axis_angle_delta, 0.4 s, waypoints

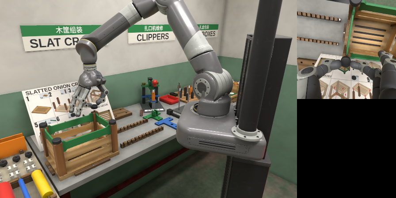R 599 -10 193, 0 0 -100, 43 90 0, 23, tips 0 -26 158, 30 100 174, 0 20 161, -30 101 173. Base. Camera 54 801 570, 29 -89 -34, -95 -31 0

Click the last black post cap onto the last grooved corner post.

position: 0.1 0.0 -1.1; rotation: 0.48 0.88 -0.01 5.7; gripper: 0.8; thumb: 0.0 0.4 -0.2; index: 0.0 0.0 0.0; middle: 0.0 -0.6 -0.3; ring: 0.0 0.0 0.0
base: 0.0 0.0 0.0
